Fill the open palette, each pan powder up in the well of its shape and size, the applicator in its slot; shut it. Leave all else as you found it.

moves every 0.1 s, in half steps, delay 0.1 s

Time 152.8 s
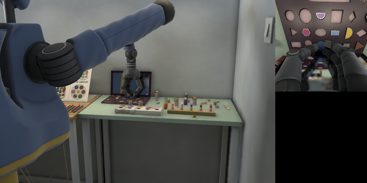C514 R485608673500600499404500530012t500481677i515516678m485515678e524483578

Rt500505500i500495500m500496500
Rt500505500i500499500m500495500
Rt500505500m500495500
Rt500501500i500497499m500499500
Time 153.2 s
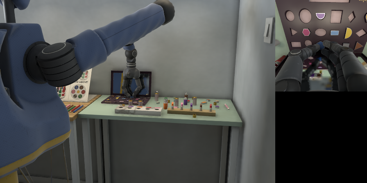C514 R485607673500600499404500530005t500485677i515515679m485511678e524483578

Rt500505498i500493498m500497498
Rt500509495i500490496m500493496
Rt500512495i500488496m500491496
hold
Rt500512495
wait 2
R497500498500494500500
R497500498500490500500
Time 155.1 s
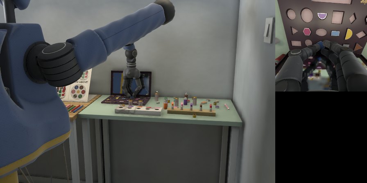C514 R485607673500600500403500525004t500485677i515514679m485510678e524483577

R498498499
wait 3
Ri500489495m500492496
Rt500507497i500493497m500497498
Rt500499499i500500498m500504499
Rt500495500i500504499m500508500
Rt500494500i500505499m500509500
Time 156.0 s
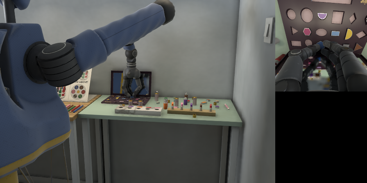C514 R485607673500600500403500526005t500485676i515515678m485511677e524483577

Rt500493501
Ri500502500m500503500
Rt500499500
hold
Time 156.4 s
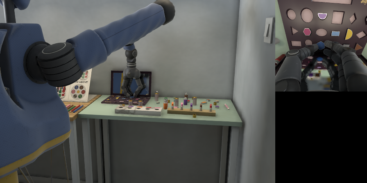C514 R485607673500600500403500525018t500478677i515519678m485519678e524483577

hold
R499486495500502500500m500501500
R501472487500506500500t500504499i500498500m500498500
R515458472500518500500t500503500
R532454454499532502500t500504499
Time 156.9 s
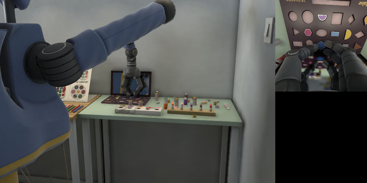C514 R486604671500600500404500529016t500480676i515518678m485519678e527480573

R552466433499548502500t500501500e550496432
R566484421500562500500t500503499i500497499m500498499e559508421
R575496422498568499500t500499500i500501500m500501500e560520420
R579500431498568499500t500503499i500498499m500498499e552520426
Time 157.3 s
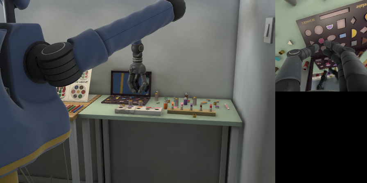C514 R499598657500600500423500564011t500483676i515516678m485517677e539481556

R584498446498568499500t500498501i500500501m500500501e532494435
R589496460498570499500e523492446
R592494479500570500500t500498501e523512462
R600498493500572500500e522524476
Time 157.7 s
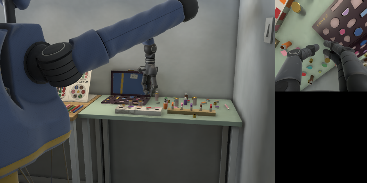C514 R519598646500600500466500594012t500482676i515516678m485517678e546481543

R605498512498570499500
R605498524498568499500
R596496530499562497500
R585496530502554497500e496520526
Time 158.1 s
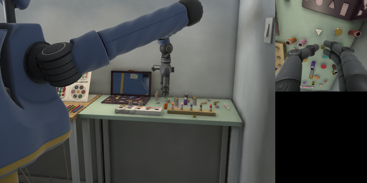C514 R542598649499600499519501598012t500482676i515516678m485517678e548487544

R558496523502538497500
R533494515501522498500
R514494508501510498500
hold
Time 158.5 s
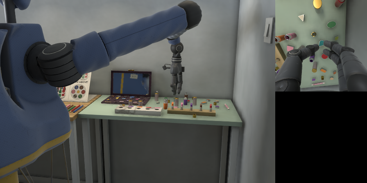C514 R554598654499600500543501590012t500482676i515516678m485517678e547488546

hold
hold
hold
hold
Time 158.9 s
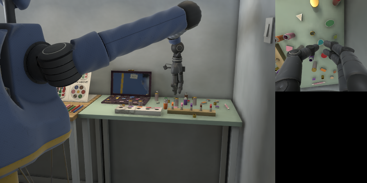C514 R554598654500600500543500590012t500482676i515516678m485517678e548488546

hold
R497496501
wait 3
R496516500498502499500
R496534500498504499500
R497542501
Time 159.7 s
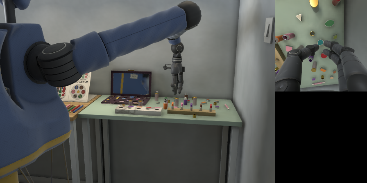C514 R554601654500600499544501590012t500482676i515516678m485517678e548491548

R498536499
R497526498
R497516498
hold
